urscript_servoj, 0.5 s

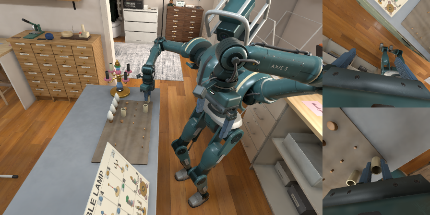R joints 69 73 -88 127 -106 79 107, 336 -289 50, 0 0 -100, -79 -62 0, 25. L joints -8 129 29 100 131 -97 26, 370 348 402, 0 0 -100, 0 -100 0, 110. Torso joints 444. Base. Camera 688 653 763, -34 -71 -62, -92 40 5
servoj([1.2019, 1.2751, -1.5380, 2.2113, -1.8503, 1.3775, 1.8653]) # right
rq_move(197) # right
servoj([-0.1459, 2.2544, 0.4994, 1.7430, 2.2943, -1.6997, 0.4507]) # left
rq_move(0) # left
set_torso([0.444])
set_base([0.000, 0.000, 0.0000])

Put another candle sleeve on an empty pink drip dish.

servoj([1.3280, 1.4635, -1.4022, 2.2547, -1.6363, 1.5254, 1.5455]) # right
rq_move(255) # right
